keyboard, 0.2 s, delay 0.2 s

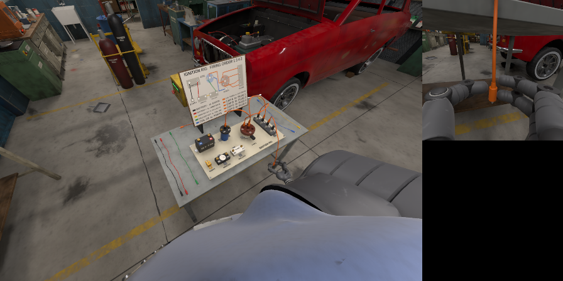R 518 1049 585, -28 17 95, 96 1 28, 17, tips 0 -20 159, 15 19 161, -15 19 160. Base. Camera 1724, 0 79 62, 100 0 0

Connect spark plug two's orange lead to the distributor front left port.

> x10 index 0 -3 0 middle 0 -1 0
